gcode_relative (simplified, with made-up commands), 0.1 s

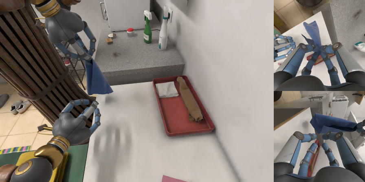R 516 -217 975, -13 95 -29, 67 30 68, 34, tips 0 -27 179, 27 0 179, 0 27 179, -27 0 179. L 470 -78 1141, 14 26 -96, -70 71 8, 6, tips 0 14 175, 12 0 174, -1 -12 174, -10 3 173. Base. Camera 834 -444 1419, -26 62 -74, 94 33 -5

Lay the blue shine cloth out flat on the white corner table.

T1 G91 G1 X1.7 Y1.9 Z1.3 A0.0 B0.0 C0.0 S33.9
T2 G91 G1 X-0.3 Y-0.4 Z0.0 A-0.2 B0.0 C2.9 S0.0
